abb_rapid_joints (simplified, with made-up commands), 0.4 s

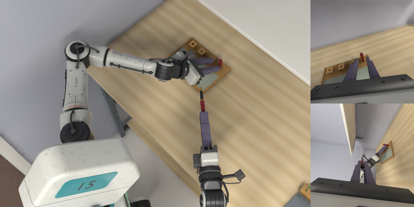R joints 46 6 -42 112 60 -46 82, 441 187 253, 24 97 0, 0 0 -100, 12. L joints 90 82 -99 111 37 -47 67, 586 470 59, 79 20 -57, 24 -97 0, 32. Torso joints 212. Camera 229 -317 1404, 6 46 -89, 96 -28 -8
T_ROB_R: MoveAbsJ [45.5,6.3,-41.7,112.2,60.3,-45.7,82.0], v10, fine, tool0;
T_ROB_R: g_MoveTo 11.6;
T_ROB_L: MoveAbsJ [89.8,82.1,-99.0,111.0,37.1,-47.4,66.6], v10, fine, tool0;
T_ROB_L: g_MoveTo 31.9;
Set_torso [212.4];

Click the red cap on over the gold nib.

T_ROB_R: MoveAbsJ [45.5,6.3,-41.7,112.2,60.3,-45.6,82.0], v10, fine, tool0;
T_ROB_R: g_MoveTo 0.0;
T_ROB_L: MoveAbsJ [88.0,78.2,-99.2,106.2,35.2,-46.9,69.4], v80, fine, tool0;
